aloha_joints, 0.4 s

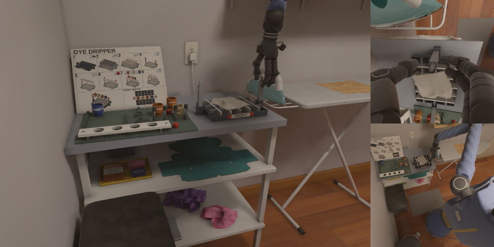R joints 67 136 -119 99 -39 2 -29, -119 -953 139, -1 -14 -99, 14 98 -14, 61, tips 0 -42 177, 15 41 178, -15 41 178. Torso joints 923. Base. Camera 619 -34 402, -34 -86 -39, -93 37 0
[1.175, 2.376, -2.079, 1.734, -0.675, 0.043, -0.505, 0.40, 0.000, -0.042, 0.177, 0.015, 0.041, 0.178, -0.015, 0.041, 0.178, 0.923, 0.000, 0.000, 0.000]

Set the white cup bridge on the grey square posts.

[1.097, 2.397, -1.933, 1.802, -0.756, 0.071, -0.441, 0.40, 0.000, -0.043, 0.177, 0.015, 0.041, 0.178, -0.015, 0.041, 0.178, 0.923, 0.000, 0.000, 0.000]
